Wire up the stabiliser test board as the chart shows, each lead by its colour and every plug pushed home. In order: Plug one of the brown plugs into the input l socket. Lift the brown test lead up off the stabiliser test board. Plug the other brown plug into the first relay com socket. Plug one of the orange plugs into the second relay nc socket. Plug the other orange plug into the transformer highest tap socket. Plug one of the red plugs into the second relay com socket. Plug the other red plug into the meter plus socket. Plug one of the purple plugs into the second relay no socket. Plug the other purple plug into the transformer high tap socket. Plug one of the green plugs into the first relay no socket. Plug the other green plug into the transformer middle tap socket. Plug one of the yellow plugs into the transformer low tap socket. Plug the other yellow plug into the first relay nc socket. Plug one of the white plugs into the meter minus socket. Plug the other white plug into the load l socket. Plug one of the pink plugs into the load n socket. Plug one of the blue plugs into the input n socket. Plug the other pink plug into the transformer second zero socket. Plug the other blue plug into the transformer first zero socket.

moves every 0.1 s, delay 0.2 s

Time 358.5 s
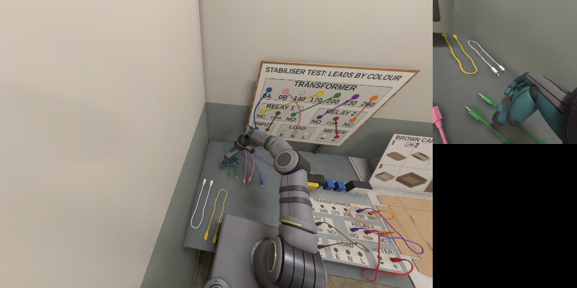C550 R522678361506594466401501484013t514521591i514557591m506536562e563602315

R497522484501506500500e514500496
R497521488
R498519493500502500500
R497514497500501501500
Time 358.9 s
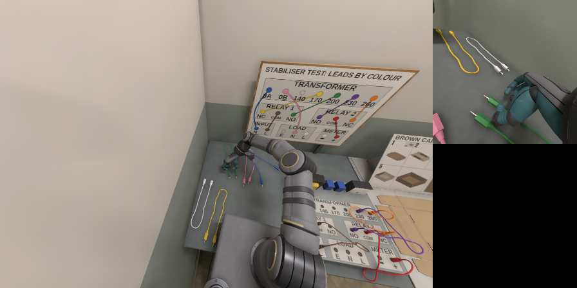C550 R520684356503594466401500490013t514521591i514557591m506536562e568601314

R496509498
R496506499
R498506499
R500504500
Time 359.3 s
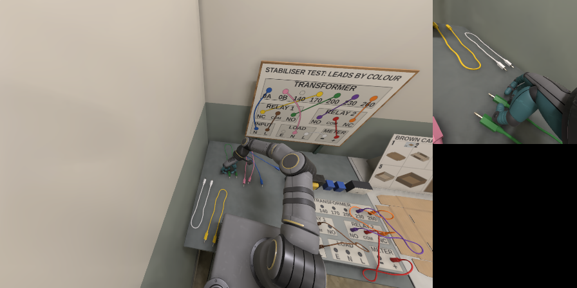C550 R519690354502594466400499492013t514521591i514557591m506536562e568604314

hold
hold
Rt500502500i500497500
Rt500504500i501495500
Rt500504500
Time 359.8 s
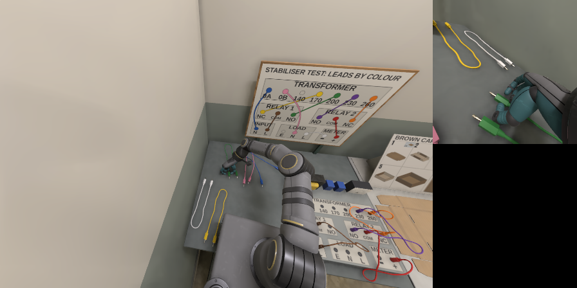C550 R518691354502594466400499492012t515522591i514557591m506536562e568605314

Rt500504500i501495500
Ri500495500
Rt500503500i500495500
Ri500495500
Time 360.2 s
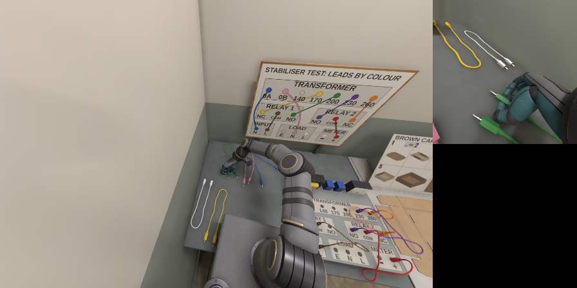C550 R519691354502594466400499492007t515524591i515552592m506536562e568605314

Rt500501499i501498499
Rt500506497i501494496m500500498
Rt501510494i502490493m500500497
Rt501511495
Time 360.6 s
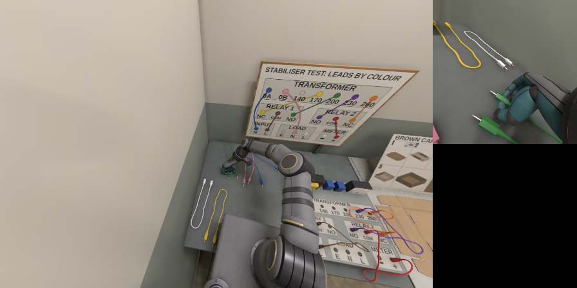C550 R518691354502594466400499492004t515526591i515548592m506536562e568605314

Rt500508497i501493497m500500497
Rt500506498i501495498m500500497
hold
Rt500507497i501493497m500500497
